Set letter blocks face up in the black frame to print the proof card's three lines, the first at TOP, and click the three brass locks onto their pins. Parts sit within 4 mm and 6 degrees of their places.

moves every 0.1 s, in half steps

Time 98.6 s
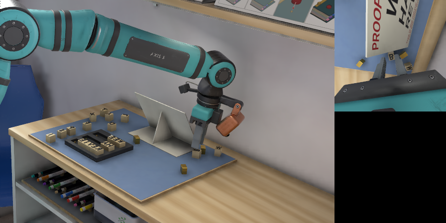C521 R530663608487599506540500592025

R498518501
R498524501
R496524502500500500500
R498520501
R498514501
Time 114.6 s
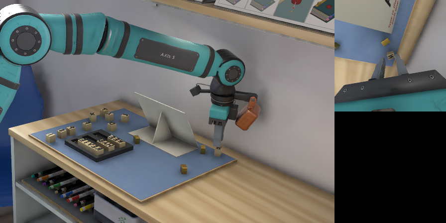C521 R545663614502599510527490596029

R499500502499500498500
R498498501
hold
hold
R498502501
R496510501
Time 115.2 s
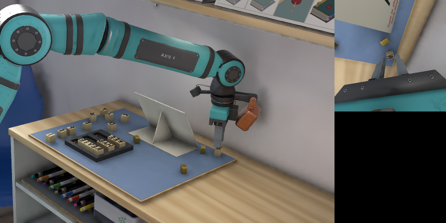C521 R546663614503599510527490596029

R496518501
R498522501
R498522501
R498520501
R498514501
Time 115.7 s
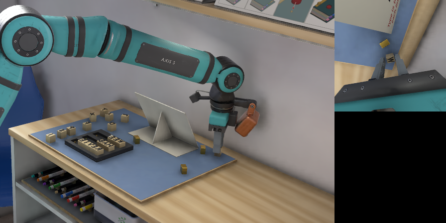C521 R546668615503599510527490596029

R498508501
hold
hold
R498496499500500500471
hold
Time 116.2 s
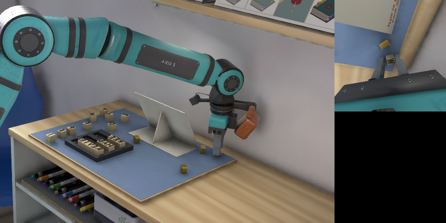C521 R546670615503599510527490596022

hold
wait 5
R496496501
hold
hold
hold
